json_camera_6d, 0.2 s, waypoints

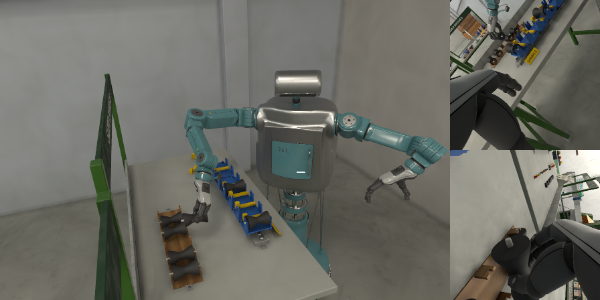R -111 256 1201, -44 87 22, 31 38 -87, 22, tips 16 28 124, 22 64 125, 4 66 125. L 581 175 1128, 5 91 42, 100 -3 -6, 96, tips 15 22 118, 21 -115 119, 5 -115 120. Base. Camera 849, -5 -91 -42
{"right": {"position": [-0.111, 0.256, 1.201], "rotation": [0.845, 0.309, 0.437, 0.312, 0.379, -0.871], "gripper": 0.022, "thumb": [0.016, 0.028, 0.124], "index": [0.022, 0.064, 0.125], "middle": [0.004, 0.066, 0.125]}, "left": {"position": [0.581, 0.175, 1.128], "rotation": [0.038, -0.422, 0.906, 0.998, -0.032, -0.056], "gripper": 0.096, "thumb": [0.015, 0.022, 0.118], "index": [0.021, -0.115, 0.119], "middle": [0.005, -0.115, 0.120]}, "base": [0.000, 0.000, 0.000]}

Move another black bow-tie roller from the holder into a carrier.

{"right": {"position": [-0.057, 0.231, 1.217], "rotation": [0.846, 0.306, 0.436, 0.311, 0.381, -0.871], "gripper": 0.008, "thumb": [0.017, 0.043, 0.120], "index": [0.021, 0.054, 0.122], "middle": [0.004, 0.060, 0.123]}, "left": {"position": [0.581, 0.175, 1.128], "rotation": [0.038, -0.422, 0.906, 0.998, -0.033, -0.057], "gripper": 0.096, "thumb": [0.016, 0.022, 0.118], "index": [0.021, -0.115, 0.119], "middle": [0.005, -0.115, 0.120]}, "base": [0.000, 0.000, 0.000]}
